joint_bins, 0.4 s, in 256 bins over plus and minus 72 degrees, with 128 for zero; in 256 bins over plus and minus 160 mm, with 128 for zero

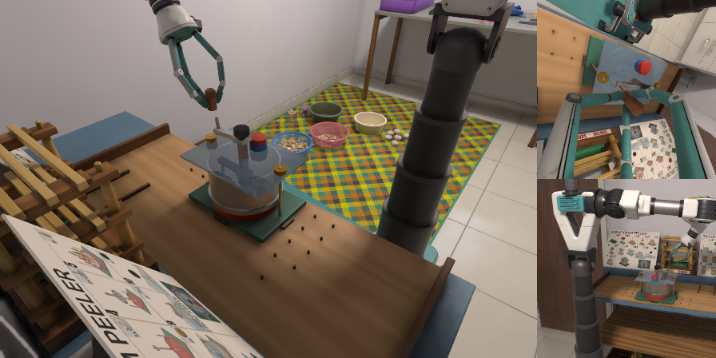R joints 40 86 -55 110 113 -65 -67, 422 -387 256, 3 53 -85, 18 83 52, 15, tips 0 -11 197, 13 7 198, -14 8 198. Torso joints 538. Base. Camera 866 172 567, -60 -53 -60, -65 76 -2

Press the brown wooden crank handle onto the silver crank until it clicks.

128 127 128 128 128 128 126 0 128 133 126 132 123 128 124 123 129 128 128 128 128
